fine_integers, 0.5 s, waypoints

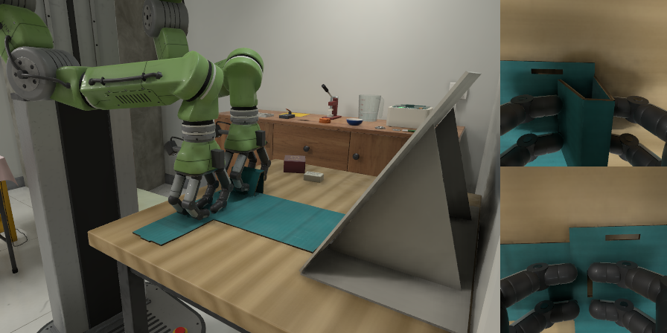R 435 -5 -2, 0 2 -100, -11 99 2, 8, tips 18 -12 128, 18 12 128, -18 12 128, -18 -12 128. L 416 140 12, 0 4 -100, -12 99 4, 28, tips 18 19 129, 18 -25 128, -18 -25 128, -18 18 131. Base. Camera 891 -385 262, -64 72 -27, 75 66 1
43539,-512,-245,-1738,31318,281,794,1845,-1233,12767,1842,1160,12801,-1842,1207,12821,-1842,-1176,12782,41569,13955,1154,-1824,31333,665,2801,1844,1912,12933,1842,-2489,12821,-1842,-2510,12840,-1842,1775,13073,0,0,0

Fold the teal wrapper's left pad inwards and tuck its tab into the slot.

43686,-526,-334,-1737,31329,275,1354,1844,-1473,12985,1842,1424,13019,-1842,1444,13014,-1842,-1401,12971,41683,13997,1072,-1799,31364,670,1316,1844,1428,12671,1842,-1482,12571,-1842,-1485,12597,-1842,179,12320,-6,3,-4
